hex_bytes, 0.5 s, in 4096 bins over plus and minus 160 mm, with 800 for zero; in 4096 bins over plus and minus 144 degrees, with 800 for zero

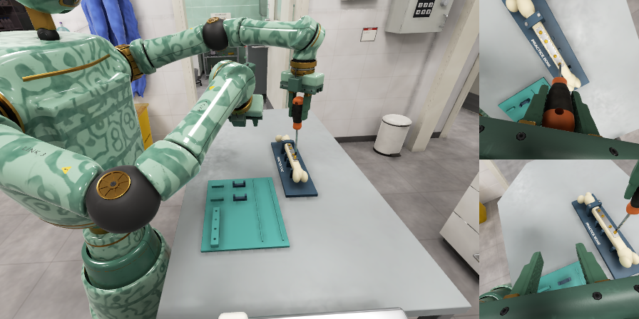R 6 275 621, 12 71 69, 99 -1 -17, 50. L 167 277 670, 0 100 -2, 73 -1 -68, 33. Base. Camera 1345, -2 54 84, 100 3 0

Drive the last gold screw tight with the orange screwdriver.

8008008008008008008C68087E68588078008DDFFD800800800
